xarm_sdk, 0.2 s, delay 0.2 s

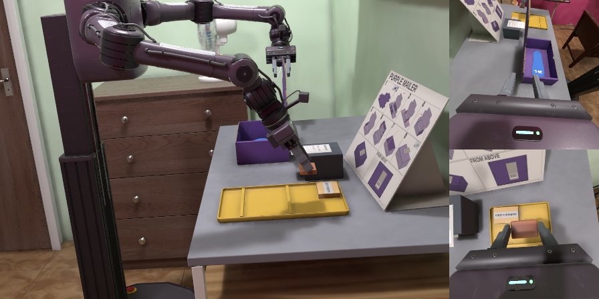R 612 -456 114, 50 -1 -86, -1 -100 0, 59. L 586 245 225, -3 -81 -59, -100 2 3, 36. Base. Camera 523 -1803 567, -8 95 -29, 99 6 -9
right.set_servo_cartesian([612.0, -456.4, 114.1, 179.9, -30.3, -0.4])
right.set_gripper_position(454)
left.set_servo_cartesian([586.0, 244.8, 225.0, 177.2, -54.0, -88.6])
left.set_gripper_position(278)
base.move(0.0, 0.0, 0.0)

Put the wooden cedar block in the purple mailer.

right.set_servo_cartesian([567.5, -378.6, 131.5, 180.1, -30.0, -0.4])
right.set_gripper_position(335)
left.set_servo_cartesian([586.5, 244.8, 224.9, 177.2, -54.0, -88.6])
base.move(0.0, -0.1, 0.0)
